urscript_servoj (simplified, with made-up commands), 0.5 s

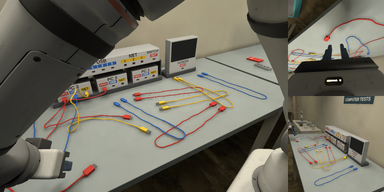R joints -56 33 95 -36 63 120, 457 388 81, 39 -36 -85, 69 72 1, 27. Torso joints 404. Camera 141 381 412, 65 -55 -53, -67 -74 -5
servoj([-0.9857, 0.5735, 1.6654, -0.6275, 1.0989, 2.1012])
rq_move(193)
set_torso([0.404])

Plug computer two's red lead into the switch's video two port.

servoj([-0.9552, 0.6285, 1.5363, -0.4978, 1.3102, 2.3134])
